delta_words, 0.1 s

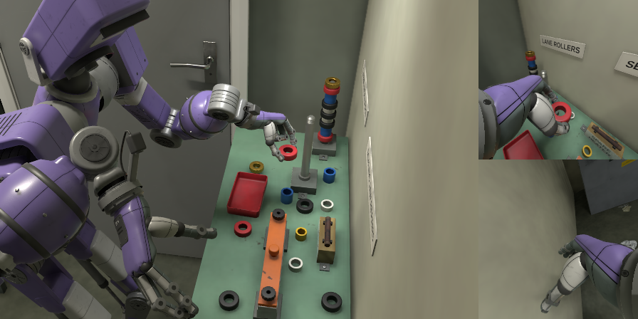R -55 594 460, 85 52 -5, -21 25 -95, 96, tips 15 -12 123, 21 106 124, 4 106 125, -13 107 122. L 124 848 1034, 44 83 -34, -61 -1 -79, 27, tips 15 -18 124, 15 -76 125, 7 -44 63, -10 -42 56. Base. Camera 1852, 0 65 76, 100 0 0

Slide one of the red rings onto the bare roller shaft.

R right 0 L right 22 up 31 away 34 cw 2 close 15t501489498i501512498m500500500r500500500 B500500500
